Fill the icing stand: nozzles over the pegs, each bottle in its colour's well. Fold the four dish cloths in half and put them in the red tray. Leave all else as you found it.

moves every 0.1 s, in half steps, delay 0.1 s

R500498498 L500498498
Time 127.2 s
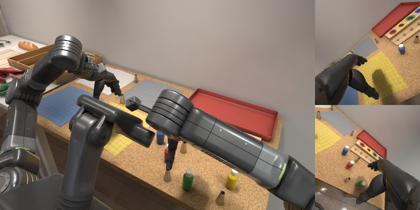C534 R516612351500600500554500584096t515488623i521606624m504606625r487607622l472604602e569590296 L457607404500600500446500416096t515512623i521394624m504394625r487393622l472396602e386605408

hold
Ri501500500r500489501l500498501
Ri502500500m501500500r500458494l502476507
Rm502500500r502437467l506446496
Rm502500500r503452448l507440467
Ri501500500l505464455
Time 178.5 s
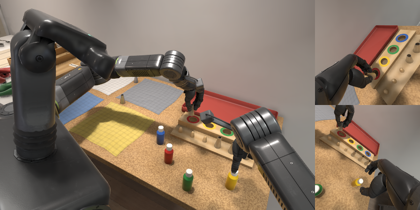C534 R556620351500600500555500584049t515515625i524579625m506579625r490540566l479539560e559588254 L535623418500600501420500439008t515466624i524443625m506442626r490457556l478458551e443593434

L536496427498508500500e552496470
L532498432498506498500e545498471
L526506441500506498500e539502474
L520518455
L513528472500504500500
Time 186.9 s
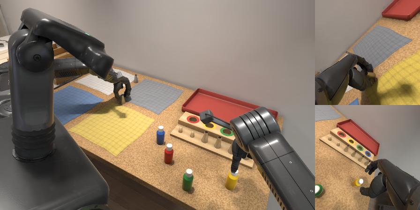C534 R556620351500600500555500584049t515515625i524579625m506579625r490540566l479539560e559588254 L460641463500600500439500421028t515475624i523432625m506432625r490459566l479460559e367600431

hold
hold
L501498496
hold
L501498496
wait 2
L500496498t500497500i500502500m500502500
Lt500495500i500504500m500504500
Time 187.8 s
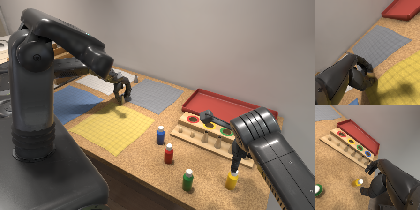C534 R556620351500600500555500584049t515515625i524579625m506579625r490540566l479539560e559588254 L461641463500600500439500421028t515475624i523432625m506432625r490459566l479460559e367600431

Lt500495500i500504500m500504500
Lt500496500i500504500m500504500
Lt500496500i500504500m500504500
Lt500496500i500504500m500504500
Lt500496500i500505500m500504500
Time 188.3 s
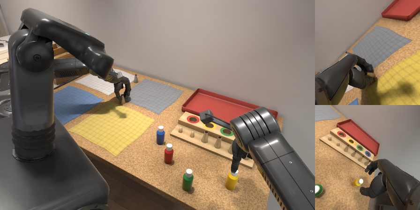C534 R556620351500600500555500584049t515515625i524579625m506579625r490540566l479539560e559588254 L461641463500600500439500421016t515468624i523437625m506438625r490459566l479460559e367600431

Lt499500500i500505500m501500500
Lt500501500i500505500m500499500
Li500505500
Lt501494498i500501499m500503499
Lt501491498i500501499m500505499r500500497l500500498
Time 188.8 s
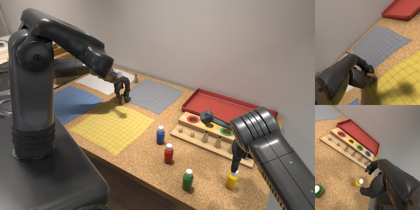C534 R556620351500600500555500584049t515515625i524579625m506579625r490540566l479539560e559588254 L461641463500600500439500421012t515468625i524444626m506438625r490459566l479460559e367600431

Lt500493499m500504499
Lt500494499r500500497l500500497
Li499502499m500504498r500500497
Ll500500498
Lr500500497l500499498
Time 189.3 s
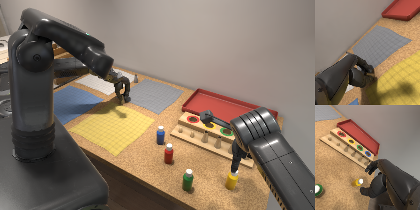C534 R556620351500600500555500584049t515515625i524579625m506579625r490540566l479539560e559588254 L461641463500600500439500421008t516465624i524445625m506439626r490460562l479460556e367600431

Lt500493498m500505498l501499498
L500492498r500499498l501499498
L498482498r500499498l500499498
L498470498m499505498
L498460498
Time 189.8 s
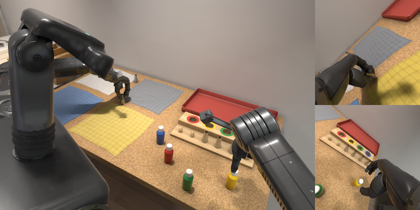C534 R556620351500600500555500584049t515515625i524579625m506579625r490540566l479539560e559588254 L461640463500600500439500421008t516465624i523445624m507439625r490459558l479459553e367600431

L505450495t499493498r499499499l500500499
L510440489e518488511
L526444478500502500500e532484515
L547458461500504500500
L563478448500506502500
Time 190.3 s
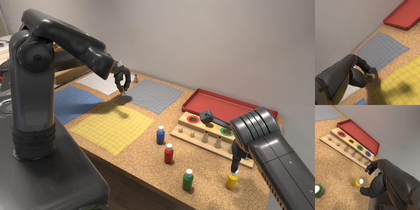C534 R556620351500600500555500584049t515515625i524579625m506579625r490540566l479539560e559588254 L463628461501600500439501421008t515465624i523445624m506439625r490458557l478459552e371598433

L573490439500508502500
L582494434500510500500
L582496433500510500500e583494524
L580496430500510500500
L580494432500510498500
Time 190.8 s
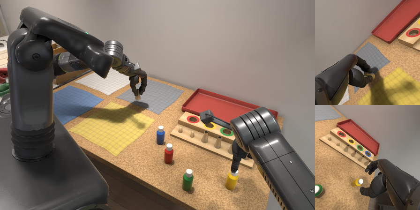C534 R556620351500600500555500584049t515515625i524579625m506579625r490540566l479539560e559588254 L482625446500600500433500426008t515465624i523445624m506439625r490458557l478459552e390597440

L582494433500512498500
L582496433500512500500
L580496432500512500500e594490497
L580496432500512500500
L580496434500510498500i500501500m500506498r500499499
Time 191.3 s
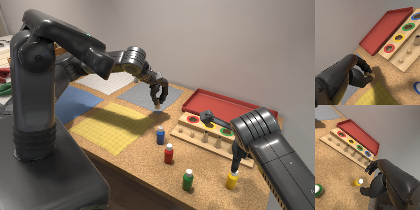C534 R556620351500600500555500584049t515515625i524579625m506579625r490540566l479539560e559588254 L504624429500600500426500433008t515465624i523445624m506439625r490458557l478459552e414595442

L582496434500510498500
L578496436500510500500
L571496441500508500500e582488471
L563496448500506498500
L554500454500506498500
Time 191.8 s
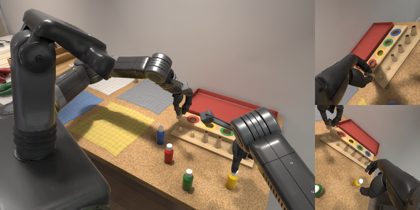C534 R557620351500600500555500584049t515515625i524579625m506579625r490540566l479539560e559588254 L525624412499600500420499440008t515465624i523445625m506439626r490457556l478459551e438593436

L542512464
L528524476
L514528486500502498500
L503524494
L498516498
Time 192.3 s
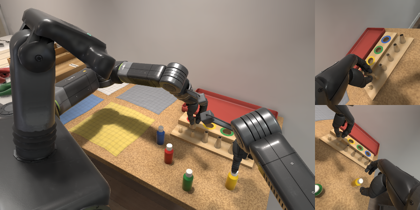C534 R557620351500600500555500584049t515515625i524579625m506579625r490540566l479539560e559588254 L535628404500600500419500442008t515465624i523445625m506439626r490457556l478459551e448595431

hold
hold
hold
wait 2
L496498501t499493498i500499500m500506497
L495498503
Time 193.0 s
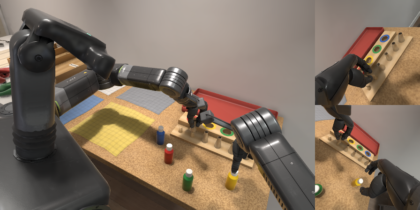C534 R557620351500600500555500584049t515515625i524579625m506579625r490540566l479539560e559588254 L535630404500600500418500442008t515465624i523445625m506439626r490457556l478459551e448596431

hold
Li500502500
Lt499492497i500502499
hold
L498498500m500507497
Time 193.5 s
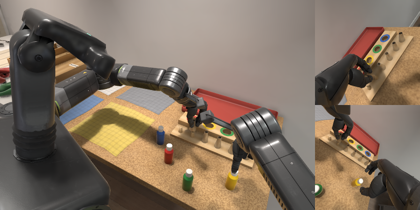C534 R557620351500600500555500584049t515515625i524579625m506579625r490540566l479539560e559588254 L535630404500600500418500442007t515465624i523445624m506439625r490457556l478459551e448596432

L499504496l500500499
L499510494
L499518494t500491498
L498520498
L498522498
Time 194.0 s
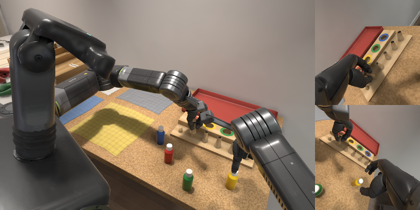C534 R557620351500600500555500584049t515515625i524579625m506579625r490540566l479539560e559588254 L535633403500600500418500442007t515465624i523445624m507439625r490457556l478459551e448598431

L498518500t500491497
L498514500m499508497e500502500
L498508502t500490497i499502500
L498504500
hold
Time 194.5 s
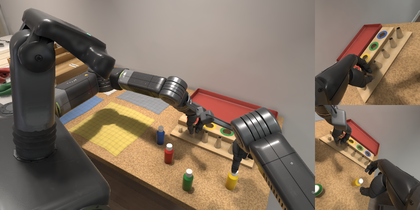C534 R557620351500600500555500584049t515515625i524579625m506579625r490540566l479539560e559588254 L535638403500600500418500442007t515464624i523445624m506439625r490457556l478459551e448599431

hold
Lt500492498i500501500m500507497
Lt499493498
Lt500496499i500500499m500503499
Lt500499500i500500499m499500500
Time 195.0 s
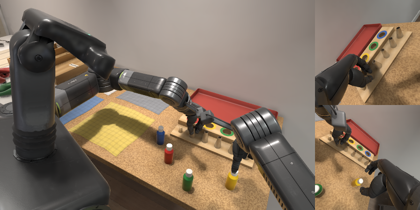C534 R557620351500600500555500584049t515515625i524579625m506579625r490540566l479539560e559588254 L535638403500600500418500442007t515465624i523445625m506439625r490457556l478459551e448599431

Lt500501500i500499500m500499500
Lt500501500i500498501m500499500
Lt500502500i500497501m500498500
Lt500503500i500497500m500497500
Lt500508500i500490500m500492500r500502503l501501503
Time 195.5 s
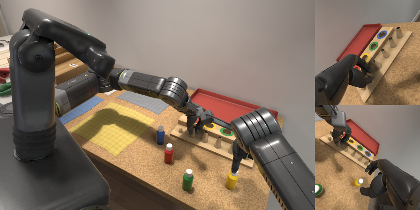C534 R557620351500600500555500584049t515515625i524579625m506579625r490540566l479539560e559588254 L535638403500600500418500442012t515467625i523442625m506437626r490457556l478459551e448599431

Li500490500m500494499r500503504
Lm500497499r500502506l501502506
Lr500500504l500501503
Lr500500502
Li501499500r500500502l500500502
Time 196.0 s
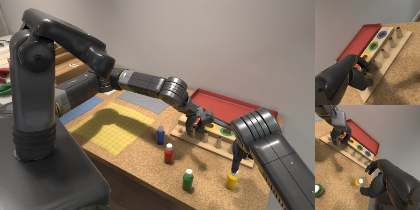C534 R557620351500600500555500584049t515515625i524579625m506579625r490540566l479539560e559588254 L536638403500600500418500442028t515475625i523432625m506431625r490460563l478461557e448599431

Lr500500502
Lr500500502
Lr500500502l501500502
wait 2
L496486501
L496472501
L498460500
L498454502
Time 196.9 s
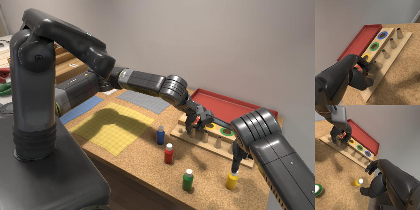C534 R557620351500600500555500584049t515515625i524579625m506579625r490540566l479539560e559588254 L535636403500600500418500442029t515475625i524431625m506431625r490460566l479461559e448598431

L492448511500498500500
L484444524
L473458542500496500500
L461474563500494500500e454488523
L454490580500490500500e441498527
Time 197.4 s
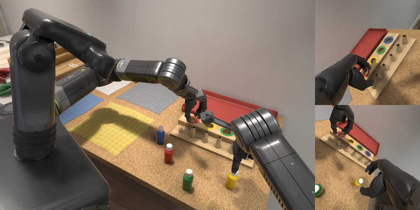C534 R557620351500600500555500584049t515515625i524579625m506579625r490540566l479539560e559588254 L533624408500600500419500441029t515475625i524431625m506431625r490460566l479461559e445593433

L449496589500488500500e435504528
L444500592498488500500e431508525
L444500596500488500500e432508521
L443496598500486500500e437506516
L443500598500484500500e439506512
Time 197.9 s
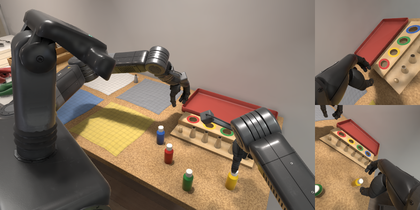C534 R557620351500600500555500584049t515515625i524579625m506579625r490540566l479539560e559588254 L520623430500600500425500433029t515475625i524431625m506431625r490460566l479461559e428594439

L443500598500482500500
L443500598500482500500
L444500596500482500500
L444498596502482500500
L444498596502484500500
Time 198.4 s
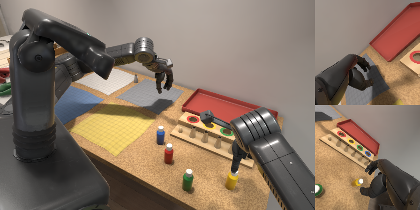C534 R556620351500600500555500584049t515515625i524579625m506579625r490540566l479539560e559588254 L506623456500600499436499423029t515475625i524431625m506431625r490460566l479461559e413595442

L443498598500484500500e464498500
L443500598500484500500e470496499
L444498596502484500500e476496500
L444500594502484500500
L446498594500486500500
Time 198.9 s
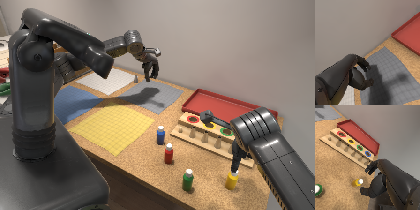C534 R556620351500600500555500584049t515515625i524579625m506579625r490540566l479539560e559588254 L491623482500600499448499414029t515475625i524431625m506431625r490460566l479461559e404595442

L446496590500488500500
L449498585502490500500
L455498576502492500500
L460500568
L467508555502496500500
